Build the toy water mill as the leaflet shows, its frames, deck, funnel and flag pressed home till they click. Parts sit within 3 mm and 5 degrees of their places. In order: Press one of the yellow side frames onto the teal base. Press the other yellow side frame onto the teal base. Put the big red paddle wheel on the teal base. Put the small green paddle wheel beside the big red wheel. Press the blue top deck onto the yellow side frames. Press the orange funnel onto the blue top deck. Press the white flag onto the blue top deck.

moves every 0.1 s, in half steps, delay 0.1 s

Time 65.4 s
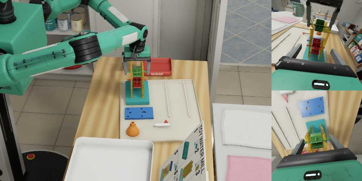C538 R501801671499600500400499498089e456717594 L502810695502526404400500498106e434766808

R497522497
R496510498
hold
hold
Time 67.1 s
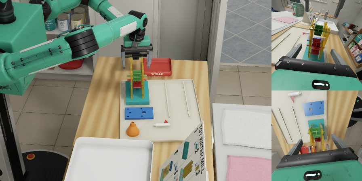C538 R501784671499600500401499488105e453711593 L502810695502526404400500498106e434766808

R494452457500428500500
R489476440500420500500
R489506427501416499500
R491546423500414497500
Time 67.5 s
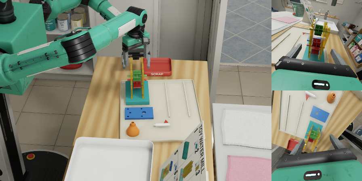C538 R500778658499600500427500432092e451711579 L502810695502526404400500498106e434766808

R490578429499420499500e502548439
R491600444499430501500
R491606460500442500500
R493604474499454499500
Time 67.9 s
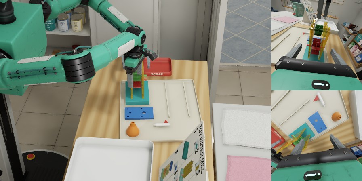C538 R499798646499600500472500404092e452723567 L502810695502526404400500498106e434766808

R496596480499462499500
R495584488500470500500
R496572493500478500500e508538503
R499558496500482500500
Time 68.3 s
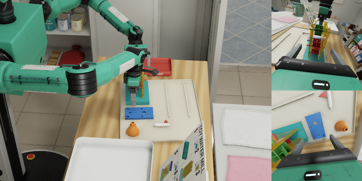C538 R498815644499600500493500400092e454732566 L502810695502526404400500498106e434766808

R497544497499486499500
R496526498
R496508498501498499500
hold
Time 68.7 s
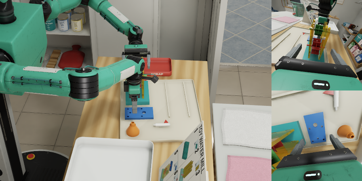C538 R498823643500600499501499400092e455737567 L502810695502526404400500498106e434766808

hold
R499496499
hold
hold
hold
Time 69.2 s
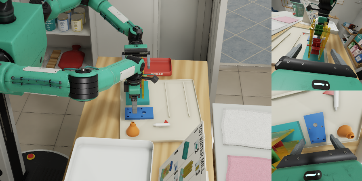C538 R498823643500600500501500400092e455737566 L502810695502526404400500498106e434766808

R499518499
R500540497
R499548496
R499542496
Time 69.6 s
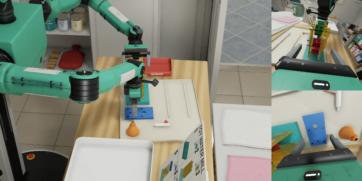C538 R499830643500600500501500400092e455741567 L502810695502526404400500498106e434766808

R499532499
R499522499
R499512499
hold
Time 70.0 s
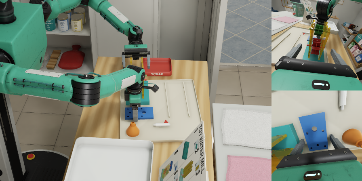C538 R499835643500600500501500400092e456744568 L502810695502526404400500498106e434766808

hold
R496498498500500500460
R496498498500500500460
R497498500500500500460
hold
R499498499500500500460
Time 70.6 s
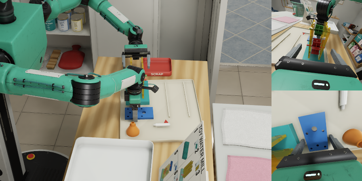C538 R499835643500600500501500400077e456744568 L502810695502526404400500498106e434766808

R497498497500500500490
R497498497500502500490
R499498499500502500490
hold
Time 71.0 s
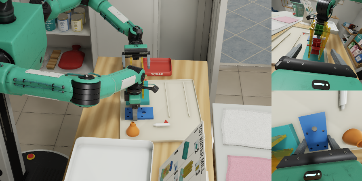C538 R499835643500600500501500400073e456744568 L502810695502526404400500498106e434766808

R497498500
hold
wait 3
R499472499
R499444499
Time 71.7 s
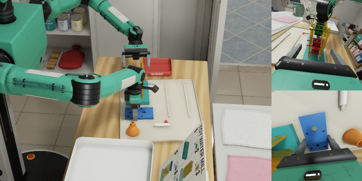C538 R499833643500600500501500400073e456743567 L502810695502526404400500498106e434766808

R497420500500508500500
R496406501500520500500e492442497
R496396504500528500500
R492388509500532500500
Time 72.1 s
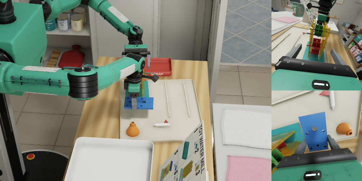C538 R499815644500600500488500401073e454732566 L502810695502526404400500498106e434766808

R491386514500538500500
R488386519500544500500
R481390530500550500500
R478396541500556500500e489438533
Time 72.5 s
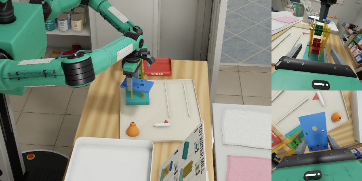C538 R497793647500600500462500408073e452722567 L502810695502526404400500498106e434766808

R475410554501566501500e490436546
R473428564501574501500
R476462569500580500500
R481490573501580499500
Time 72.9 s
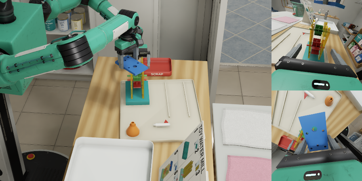C538 R492776659500600499421499438073e449708576 L502810695502526403400500498106e434766808

R492516563501574499500e505488565
R501530547501562499500
R507536532500550500500
R509532522500538500500
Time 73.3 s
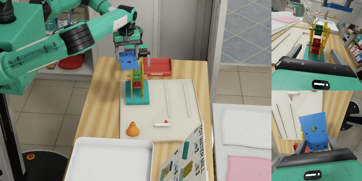C538 R491782673500600499401500489073e450705591 L502810695502526404400500498106e434766808

R505518509501522499500
hold
hold
R496498498
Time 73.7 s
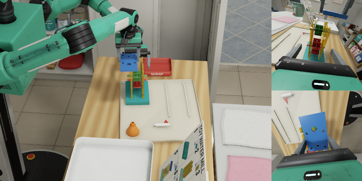C538 R492784674500600500400500499073e451706593 L502810695502526404400500498106e434766808

hold
hold
hold
hold
R509502510
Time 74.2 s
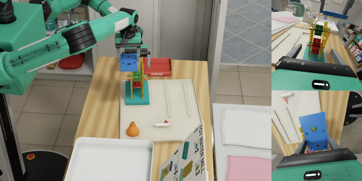C538 R492784674500600500400500499073e451706593 L502810695502526404400500498106e434766808

R524506524499500501500
R532508533
R533510535
R525516526500498500500
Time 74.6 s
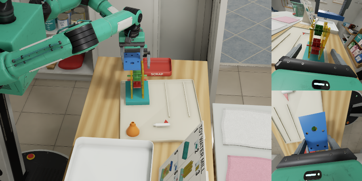C538 R497786679499600499400499499073e453710599 L502810695502526404400500498106e434766808

R515520516
R505520506
R500518500
R499516499
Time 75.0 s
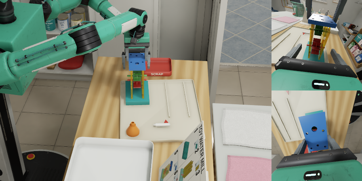C538 R501790683499600499400499498073e455714605 L502810695502526404400500498106e434766808

R499514499
R497508497
hold
hold
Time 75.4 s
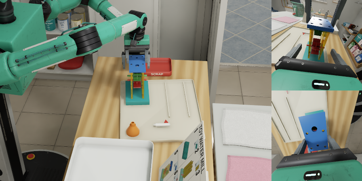C538 R501792684500600499400500498073e455716605 L502809695502526404400500498106e434766808

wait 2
R497512497
R497518497
R497524497
R497528497
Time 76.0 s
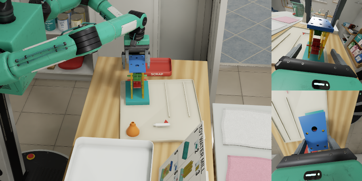C538 R501793683500600499400500498073e455716605 L502809695502526404400500498106e434766808

hold
hold
R499514496
R497502497e500498506
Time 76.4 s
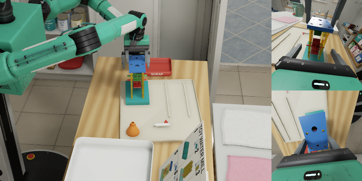C538 R501793684500600499400500498073e455716606 L502810695502526404400500498106e434767808

R497492497
R497486497
R496484496
hold
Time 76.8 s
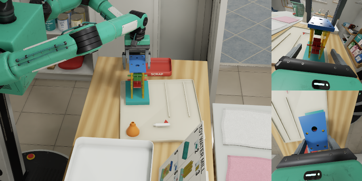C538 R501792683499600499400499498073e455715605 L502810695502526404400500498106e434766808

hold
R497496500
hold
hold
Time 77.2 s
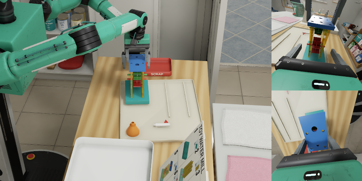C538 R501791683499600499400499498073e455714605 L502810695502526404400500498106e434766808

hold
R497502497
R497508497
hold
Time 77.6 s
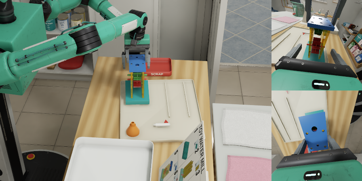C538 R501792683499600499400499498073e455715605 L502810695502526404400500498106e434766808

R497498500499500499519
hold
hold
R497500497
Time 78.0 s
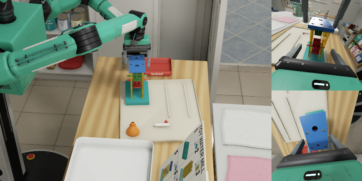C538 R501793683499600499400499498092e455715606 L502810695502526404400500498106e434766808

R497496497
R497472497
R496446493500496500460
R493438468500480500460
R492452440501466501460
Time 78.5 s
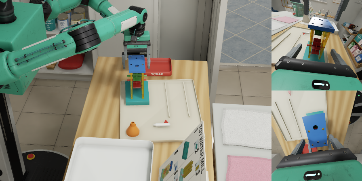C538 R501784681500600498400499491066e453711602 L502810696502526403400500498106e434766808

R491478409501464501479
R490502389500466500500e490496402
R489520382500468500500e486504397
R487530383500472500500e485514398
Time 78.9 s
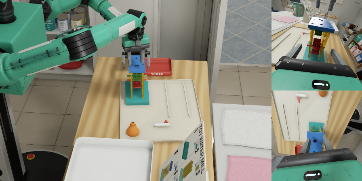C538 R500783659500600499406500466045e451709581 L502810695502526404400500498106e434766808

R488538387500474500500e483520405
R490542389500474500500
R488550390500476500500
R489552397500476500500
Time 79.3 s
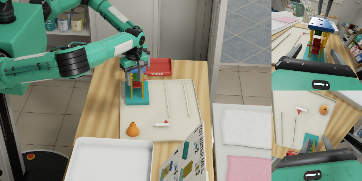C538 R498792636500600500414500449045e446714561 L502810695502526404400500498106e434766808

R490556404500476500500
R491554420500476500500e483532448
R491554436500476500500
R494552451500478500500
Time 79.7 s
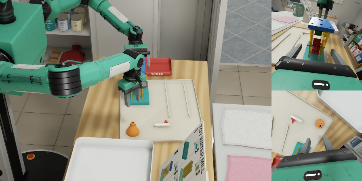C538 R497803619500600500424500435045e443719549 L502810695502526404400500498106e434766808

R496546469500482500500
R496540480497484500500
R496522490499490499500
R497506497500496500500
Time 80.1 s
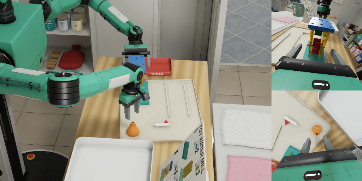C538 R496813613500600500433500426045e441725544 L502810695502526404400500498106e434766808

hold
hold
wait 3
R499516496
R499534496
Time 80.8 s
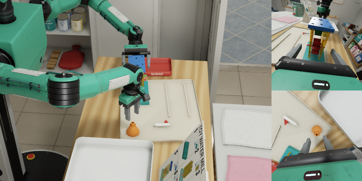C538 R496813613500600500434500425045e441726544 L502810695502526404400500498106e434766808

R499542496501500499500
R497538497
R497530497
R497520500e508510509
